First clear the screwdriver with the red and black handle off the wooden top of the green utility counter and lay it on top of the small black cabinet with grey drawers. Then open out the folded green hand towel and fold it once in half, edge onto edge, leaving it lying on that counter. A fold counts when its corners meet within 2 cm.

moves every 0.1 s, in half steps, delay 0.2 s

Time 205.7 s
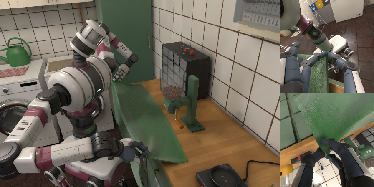C530 R492669416563566541480463591000t500496645i523494643m500513649r477494643e377629379 L439669612437544436456548576002t500511644i523422645m500491646r477422645e420587646

R500446500e499424511 L500448500e477476522
R500444500e501424512 L500444500e476472520
R500450500e501430512 L500450500e483474518
R500458500e502436510 L500456500e487476518
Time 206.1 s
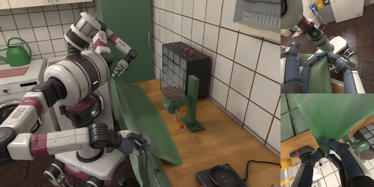C530 R491657416563566541480463591000t500496645i523494643m500513649r477494643e376614382 L439659612437544436456548576002t500511644i523422645m500491646r477422645e415582650

R501462498e502440510 L500458500e490476517
R501460498e502440510 L500456500e491474516
R498460499499500502500e503442508 L500456500e492472514
R500460500e503442508 L502456501e492472512
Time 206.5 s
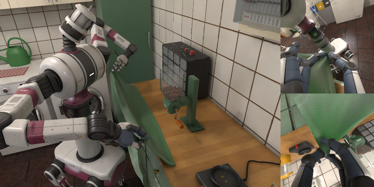C530 R492648416563566541480463591000t500496645i523494643m500513649r477494643e376601384 L439650612437544436456548576002t500511644i523422645m500491646r477422645e412576654

R501460498e504442506 L502456501e495470511
R501458498e504440506 L500454500499500502500e496468509
R500458500e504444506 L500454500e497468507
R500460500e503448503 L500458500e495470506
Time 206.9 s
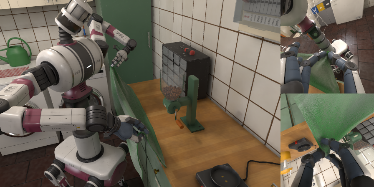C530 R492640416563566541480463591000t500496645i523494643m500513649r477494643e377588385 L439640612437544436456548576002t500511644i523422645m500491646r477422645e411570656

R501460498502500501500e503446503 L500458500e495468506
R501458498e505440504 L500456500e496466505
R500458500e505442504 L502458501502500501500e497466503
R500464500e503448503 L502464501e497472503
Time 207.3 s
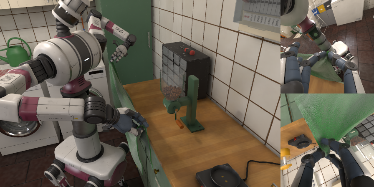C530 R492631416562566542480462590000t500496645i523494643m500513649r477494643e378576386 L439631612437543436456548576002t500511644i523422645m500491646r477422645e410563658

R500472500e505452502 L500472500e498476504
R500484500e505462502 L500482500e500484504
L500492500e497494503
hold
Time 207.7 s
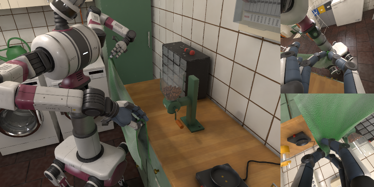C530 R492625416562566542480462590000t500496645i523494643m500513649r477494643e378568387 L440625612437544436456547576002t500511644i523422645m500491646r477422645e409558658

R499498497
hold
hold
hold
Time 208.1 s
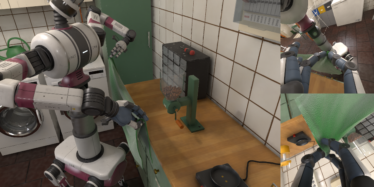C530 R492625416562566542480462590000t500496645i523494643m500513649r477494643e379566387 L440625612437544436456547576002t500511644i523422645m500491646r477422645e409558658

hold
hold
hold
hold
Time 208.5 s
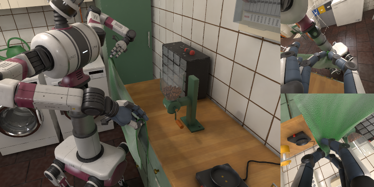C530 R492625416562566542480462590000t500496645i523494643m500513649r477494643e379566387 L440625612437544436456547576002t500511644i523422645m500491646r477422645e409558658

hold
hold
hold
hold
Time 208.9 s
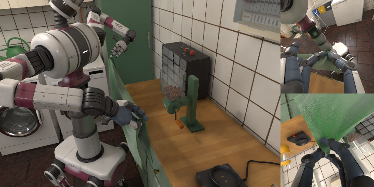C530 R492625416562566542480462590000t500496645i523494643m500513649r477494643e379566387 L440625612437544436456547576002t500511644i523422645m500491646r477422645e409558658

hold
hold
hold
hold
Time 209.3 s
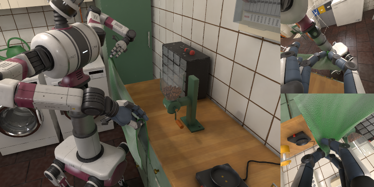C530 R492625416562566542480462590000t500496645i523494643m500513649r477494643e379566387 L440625612437544436456547576002t500511644i523422645m500491646r477422645e409558658

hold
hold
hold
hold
